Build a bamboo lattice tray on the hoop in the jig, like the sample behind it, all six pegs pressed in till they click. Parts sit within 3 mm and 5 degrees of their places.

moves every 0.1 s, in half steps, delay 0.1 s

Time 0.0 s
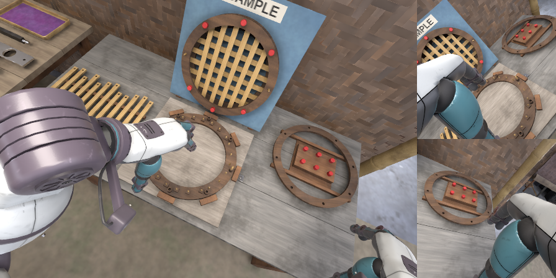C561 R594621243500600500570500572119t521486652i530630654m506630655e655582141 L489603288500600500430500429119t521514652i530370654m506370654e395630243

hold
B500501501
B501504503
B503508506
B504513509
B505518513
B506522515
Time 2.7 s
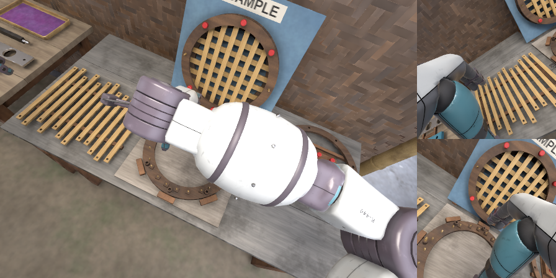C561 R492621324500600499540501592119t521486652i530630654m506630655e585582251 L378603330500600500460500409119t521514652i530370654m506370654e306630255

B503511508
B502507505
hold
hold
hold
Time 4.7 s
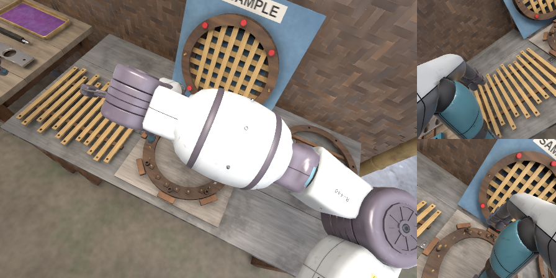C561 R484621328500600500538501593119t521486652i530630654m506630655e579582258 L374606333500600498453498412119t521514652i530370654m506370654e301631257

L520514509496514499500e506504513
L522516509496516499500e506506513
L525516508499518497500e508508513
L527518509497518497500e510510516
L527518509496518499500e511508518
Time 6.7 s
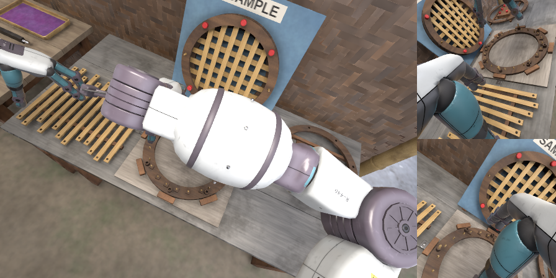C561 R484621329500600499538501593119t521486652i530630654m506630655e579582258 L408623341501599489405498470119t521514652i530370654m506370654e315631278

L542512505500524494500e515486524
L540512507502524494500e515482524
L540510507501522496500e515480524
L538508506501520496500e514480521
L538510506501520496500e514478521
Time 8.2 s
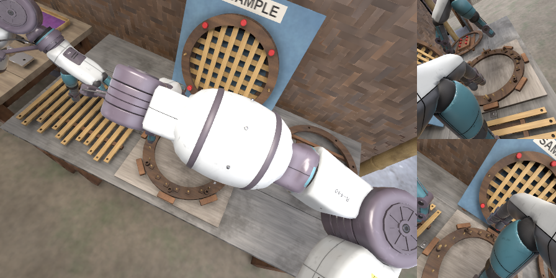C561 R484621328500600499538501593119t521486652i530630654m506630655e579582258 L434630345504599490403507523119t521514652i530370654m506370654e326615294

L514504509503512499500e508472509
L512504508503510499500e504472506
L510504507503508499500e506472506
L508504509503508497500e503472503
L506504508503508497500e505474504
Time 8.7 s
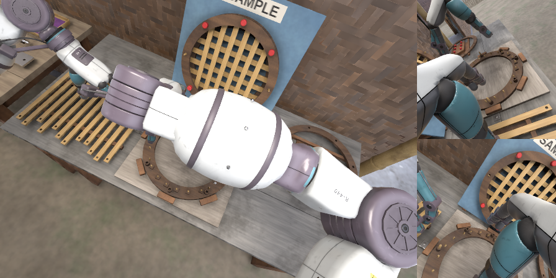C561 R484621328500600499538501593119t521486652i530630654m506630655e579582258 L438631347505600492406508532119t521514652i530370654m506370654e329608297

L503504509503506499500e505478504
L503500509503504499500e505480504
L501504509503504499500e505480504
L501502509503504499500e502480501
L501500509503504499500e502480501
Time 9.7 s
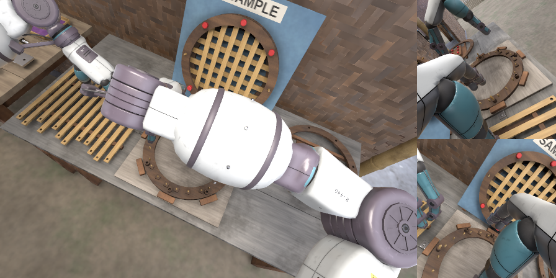C561 R484621328500600500538501593119t521486652i530630654m506630655e579582258 L439632352508600495409509540119t521514652i530370654m506370654e330597297

L499502504502502501500e502494501
Re501498498 L499502504e500492500
Le499490497
hold
hold
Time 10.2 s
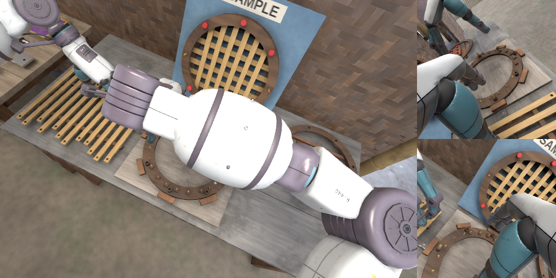C561 R484621328500600499538501593119t521486652i530630654m506630655e579581257 L438633353508600496409509541119t521514652i530370654m506370654e330595297

hold
hold
Lt509496501m500506500
Lt506494501i501501500m500515501
Lt503479504i501515504m499515501
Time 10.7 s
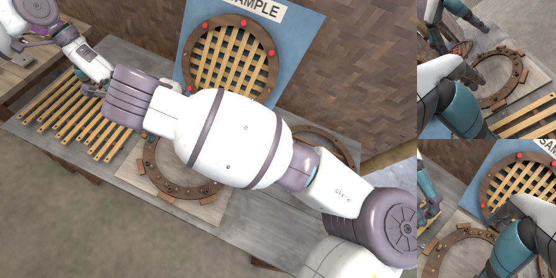C561 R484621328500600499538501593119t521486652i530630654m506630655e579581257 L438633353508600496409509541119t526511653i530370654m506374655e330595297

Lt498472504i501515504m497509503
Lt499473502i500515503m499515499
Lt501473500i500515502m501515499
Lt502480499i500515501m503515498
Lt502485498i499515500m502514497
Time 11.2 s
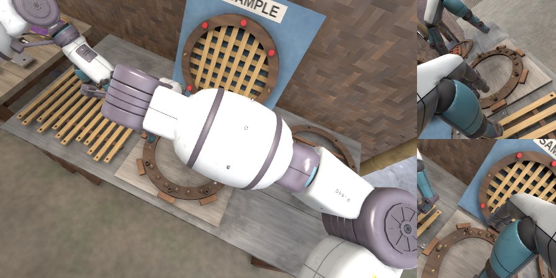C561 R484621328500600500538501593119t521486652i530630654m506630655e579581257 L438633353508600496409509541058t527474656i531393658m505398655e330595297

Lt501491499i499512500m501514497
Lt501494498i499510499m500514496
Lt500496499i500507499m500513495
Lm500513495
R503500497 Li500504499m500511495
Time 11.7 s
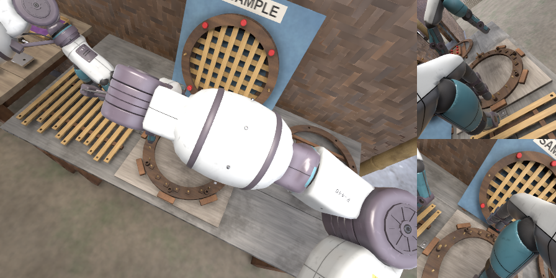C561 R484621328500600500538501593119t521486652i530630654m506630655e579581257 L438633353508600496409509541024t529460654i530411658m506420649e330595297

R519498487 L503504499i500504499m500510495
R538496474 L507508498i500504499m500510494
R562492457 L509512497i500503499m500510494
R578492445 L511514497i500503499m501509494
R587490438e577506424 L514518496i500503499m501509493
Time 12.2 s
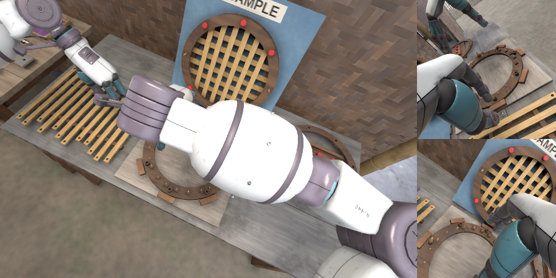C561 R493620322500600500537500593119t521486652i530630654m506630655e585582252 L440634353508600496409509541013t528460654i530417656m506437640e331595298

R590490436e572504418 L514520496i500502499m500509493
R590490436e572506412 L514524496m499508493
R590492436e570510407 L514528496m498508493
R592488437 L518528495m500507492
R592492437 L519532493500502500500m500507492
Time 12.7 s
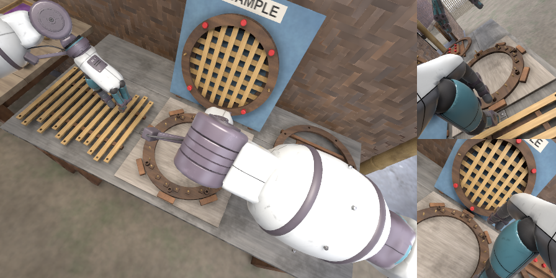C561 R515617305500600500537500593119t521486652i530630654m506630655e605584230 L443640352508600496409509541005t528460654i530419655m506450629e332596299

R592488437 L518528495m500507492
R590490436e551512388 L516532495m501506492
R590490436e546512382 L514534496m501506491e503506503
R590488436e540516381 L514534496m501505491e503502503
R590488436e532518380 L511532497m500505491
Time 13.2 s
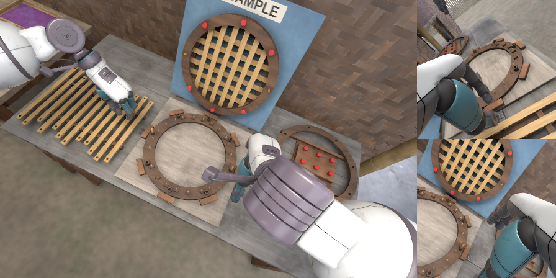C561 R539615289500600500537500593119t521486652i530630654m506630655e619589201 L448649351508600496410509542000t528460654i530419655m507460615e334599300

R590492436e526522378 L509534497m500504491
R590490436e519520376 L507532498m500503492
R590490436 L505528497m500501494
R592490437 L504524499m500500496
R590492436 L503524499m500499496
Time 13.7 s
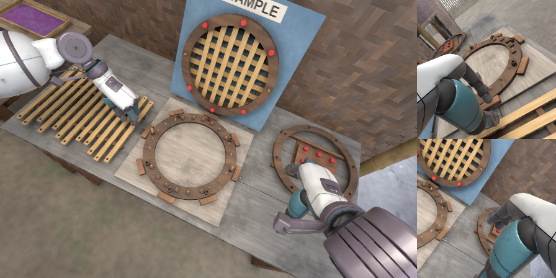C561 R562612272500600500537500593119t521486652i530630654m506630655e625594169 L450657350508600496410509542000t528460654i530419655m507465602e335601301

R587490440 L503522499m500499497
R579490443 L500518500m500499497
R562494457 L500514500m500499497
R543496470 L500510500m500499497
R521498486 L500506500m500498497
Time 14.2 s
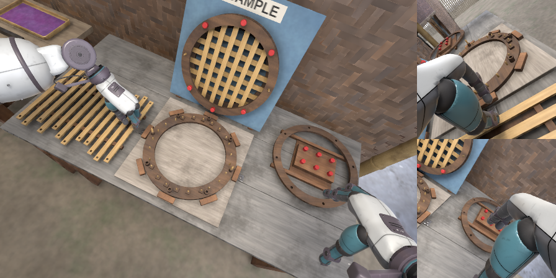C561 R581610258500600500537500593119t521486652i530630654m506630655e623600141 L450661349508600496410509542000t528460654i530419655m507463597e335603302

L499504502m500498497
R500500500 Lm500498497
Lm500498497
Lm500498497
Lm500498497
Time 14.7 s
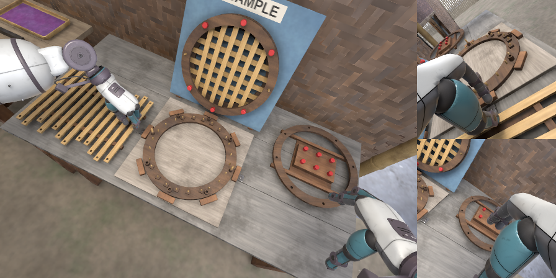C561 R583610257500600500538500593119t521486652i530630654m506630655e622601138 L450662350508600496410509542000t528460654i530419655m507460592e335603302

Lm500498497
L503500499m500498497
Lm500498497
Lm500498497
Lm500498497
Lm500498497
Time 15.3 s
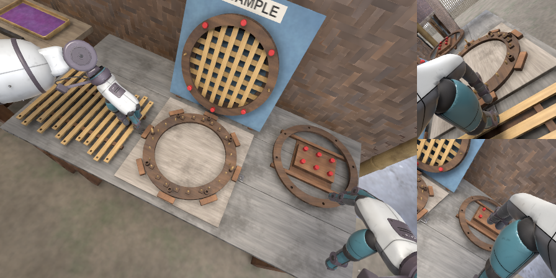C561 R583610257500600500538500593119t521486652i530630654m506630655e622601138 L451662350508600496410509542002t528460654i530419655m507456587e335603302

L496508501m500498498
L490524499m500498498
L490534499m500497498
L494532500m500497498e495506496
L503522499m500497498e500502500
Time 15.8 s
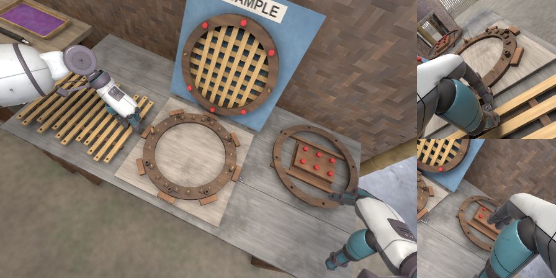C561 R582610257500600500538500593119t521486652i530630654m506630655e622601138 L449667349508600496410509542004t528460654i530419655m507452582e334605301

L513510494e505498504
L514504494
L505506497
L497510501
L496512501
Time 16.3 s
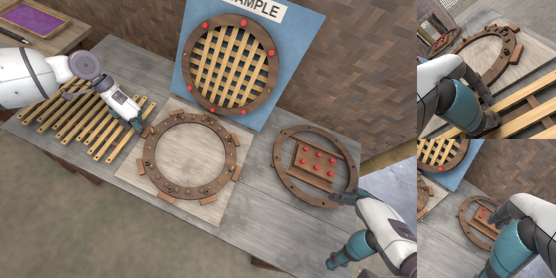C561 R583610257500600500538500593119t521486652i530630654m506630655e622601138 L451670349508600496410508542005t528460654i530419655m507450580e335605302

L497510501
L498506499
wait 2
Lt501500500
hold
Lt503500500i500506500
Lt505492499
Lt504490499i500506500
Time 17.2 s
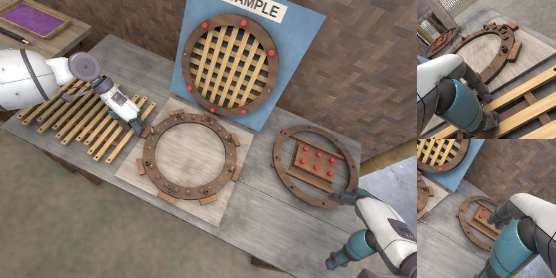C561 R583610257500600500538500593119t521486652i530630654m506630655e622601138 L450671349508600496410508542004t529460654i530420655m507450580e335606302

Li500506500
Li501506500
Lt500494499
hold
Lt499494499i500508499
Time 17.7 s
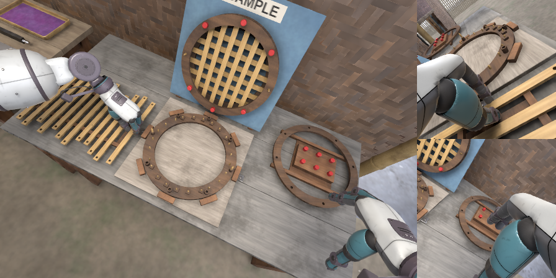C561 R583610257500600500538500593119t521486652i530630654m506630655e622601138 L450671349508600496410509542000t532455654i531422657m507450580e335606302

hold
Lt498493498
hold
hold
L500484500500498500500
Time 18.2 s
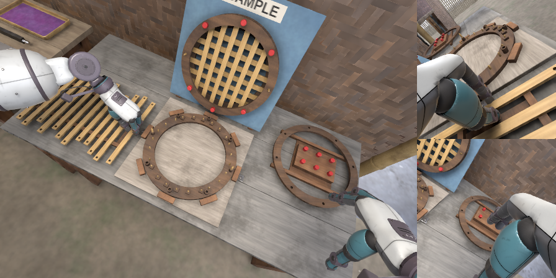C561 R583610257500600500538500593119t521486652i530630654m506630655e622601138 L450671349508600496410509542000t531456655i532423658m507450580e335606302

L500462500500496500500
R500500500 L502448501501484498500
L503448499501470498500e477478480
L506450500500462500500e471472474
L511454497500460500500
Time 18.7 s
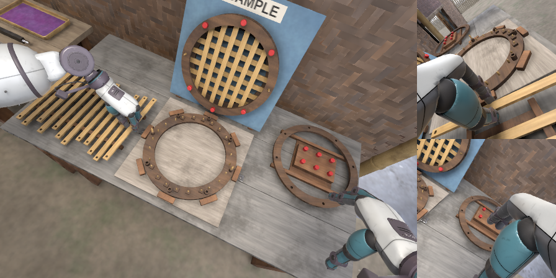C561 R583610257500600500538500593119t521486652i530630654m506630655e622601138 L451662349509600497406509532000t530455655i532423658m507450580e332603299

L520460496500460500500
L525470495500460500500
L533476496503460499500
L540482494503460499500
L547488492501462498500
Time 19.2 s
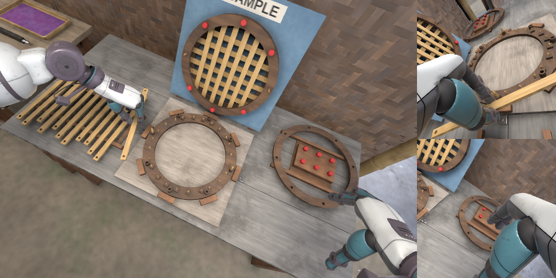C561 R583610257500600500538500593119t521486652i530630654m506630655e622601138 L456653348508600500400508496000t530455655i532423658m507450580e328598295

L553494492501462498500e519474512
L555498492502460501500
L557498491502460501500
L559498492503460499500
L559500492503460499500
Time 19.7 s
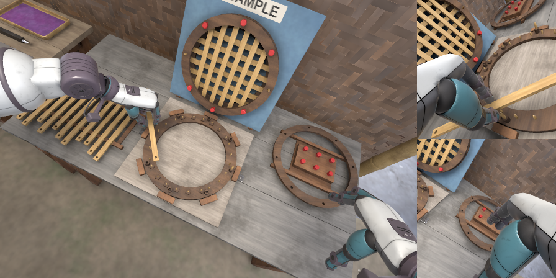C561 R583610257500600500538500593119t521486652i530630654m506630655e622601138 L469651346508600503408508462000t530455655i532423658m507450580e333592299

L557502491502460501500
L557502491502460501500e557478537
L559500494502460501500e569474539
Re498500499 L559500492502460501500
L557504491502460501500
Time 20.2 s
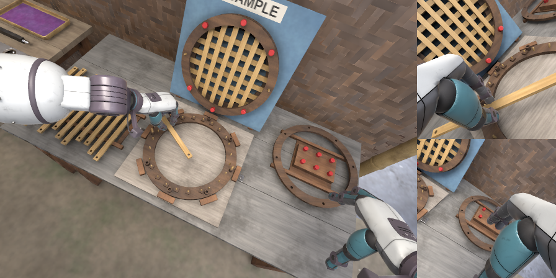C561 R583610257500600500538500593119t521486652i530630654m506630655e622600138 L484651344507600506427509432000t530455655i532423658m507450580e347586308

L561498494502460501500
L562502490501462503500
L566504490501466503500
L575520490502478501500e605494534
L579540490e598502529
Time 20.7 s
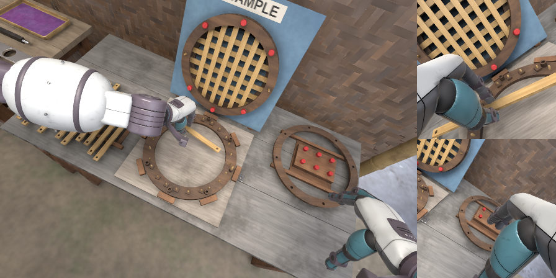C561 R582610257500600500538500593119t521486652i530630654m506630655e622600138 L499651342504600507454509412000t530455655i532423658m507450580e370583318

L555550492
L525550495
L504532501
L500512500
hold
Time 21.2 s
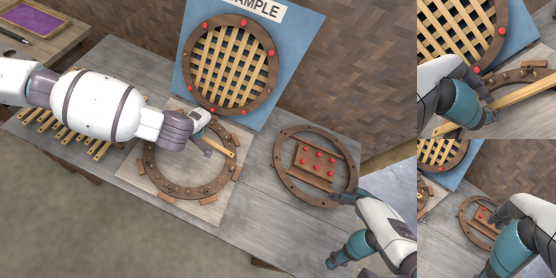C561 R583610257500600500538500593119t521486652i530630654m506630655e622601138 L511661341504600508458509410000t530455655i532423658m507450580e384586322

hold
L501502498500496500500
L501502498500494500500
L501502498500492500500
L499500497499490502500
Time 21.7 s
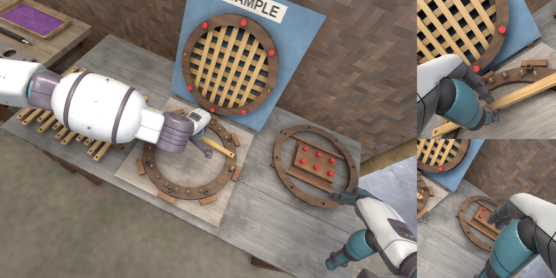C561 R583610257500600500538500593119t521486652i530630654m506630655e622600138 L511662340504600508459509409000t530455655i532423658m507450580e385586322

L499502497499490502500
L501502498500492500500
L501502498500492500500
L501500498500492500500
L501500498502494501500
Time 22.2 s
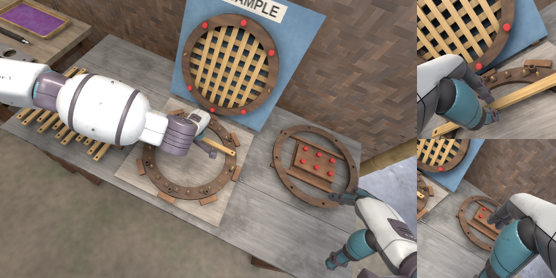C561 R583610257500600500538500593119t521486652i530630654m506630655e622600138 L511662340503600508467509406000t530455655i532423658m507450580e387587323

hold
L500502500499500502500
hold
L500500500
Le503494499
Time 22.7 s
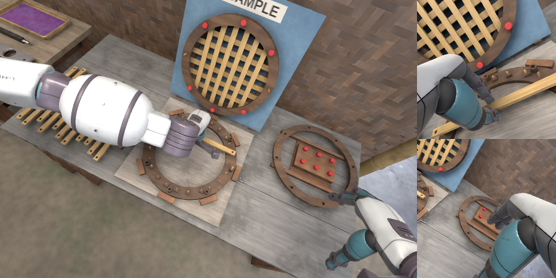C561 R583610257500600500538500593119t521486652i530630654m506630655e622600138 L511663340502600508469509405000t530455655i532423658m507450580e389587323

L500502500
L499506502501498498500
L499512502
L499518502
L500520500
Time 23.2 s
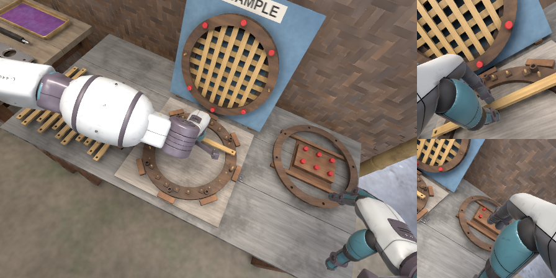C561 R583610257500600500538500593119t521486652i530630654m506630655e622601138 L511664340503600509470509405000t530455655i532423658m507450580e389587323

L500518500
L500514500
L500512500
hold
hold
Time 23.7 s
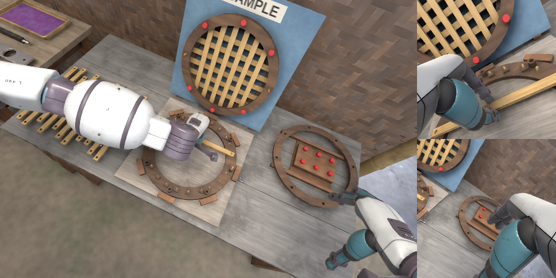C561 R583610257500600500538500593119t521486652i530630654m506630655e622601138 L511668340503600509470509405000t530455655i532423658m507450580e389590324

L500500500
Le503490499
hold
hold
hold
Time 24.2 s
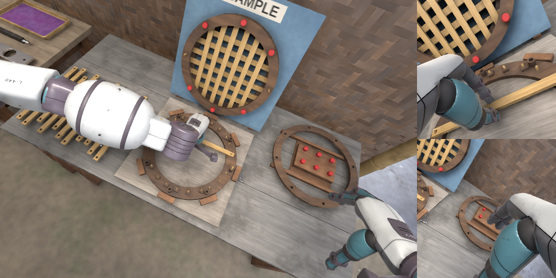C561 R583610257500600500538500593119t521486652i530630654m506630655e622600138 L511668340503600509470509405000t530455655i532423658m507450580e390588324

hold
Lt502510500i497494500
Lt505509500
Lt506509500i497494500
Lt500505500i499494500
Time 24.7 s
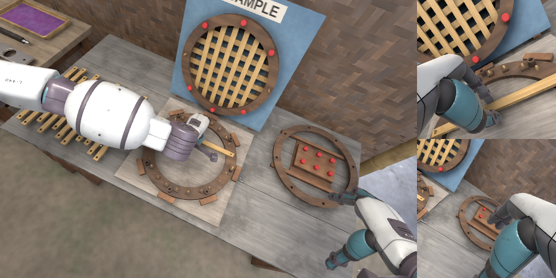C561 R583610257500600500538500593119t521486652i530630654m506630655e622600138 L511668340503600509470509405007t532462655i530419658m507450580e390589324

Lt496498500i501494500
Lt495496500i501497500
Lt497495499i501500499
Li501502499
Li500502499
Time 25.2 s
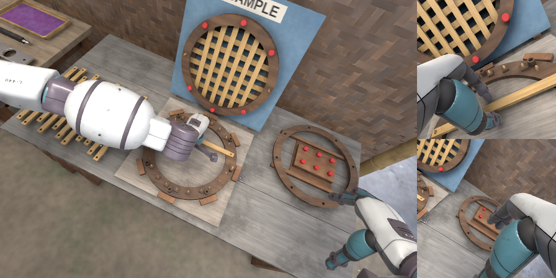C561 R583610257500600500538500593119t521486652i530630654m506630655e622600138 L511668340503600509470509405009t530461654i530414657m507450580e390589324

Lt499499500i500504499
Li500504499
Li500503499
L500496500i500502499
L500478500500502500500
L498460499500508500500
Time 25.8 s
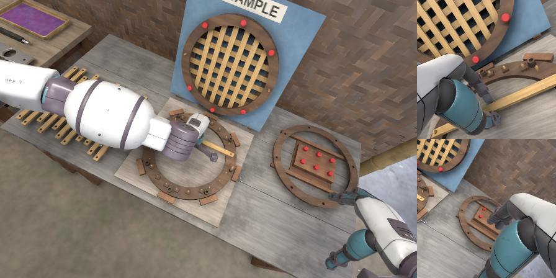C561 R583610257500600500538500593119t521486652i530630654m506630655e622600138 L511668340503600509470509405005t529460654i530419655m507450580e390588324

L494448500500518500500
L489446503500530500500
L477452505500536500500e437480480
L466464508498536499500e426484476
L453478510498536499500
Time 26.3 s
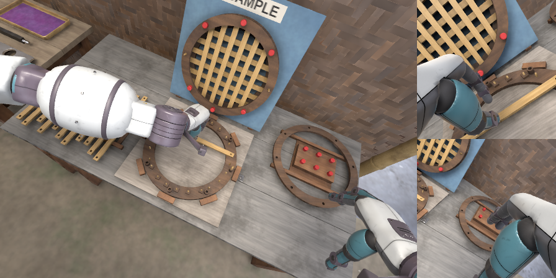C561 R583610257500600500538500593119t521486652i530630654m506630655e622600138 L508656340504600509450509414005t529460654i530419655m507450580e380584321

L444484511498538499500
L434496510498538499500
L431500513498538499500e405514461
L428502515498538499500e410514459
L428500515498538499500e419512457
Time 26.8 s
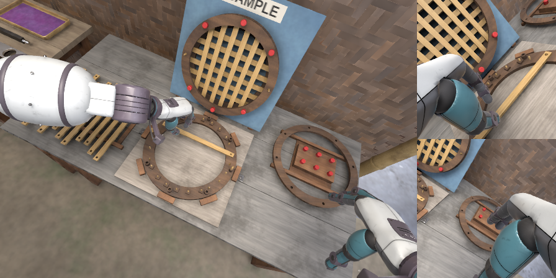C561 R582610257500600500538500593119t521486652i530630654m506630655e622601138 L492653343506600506424509435005t529460654i530419655m507450580e357585313

Re501500504 L429504513498538499500
L429504513498538499500
L430502515498538499500
L428506515497538501500
L428502515497538501500
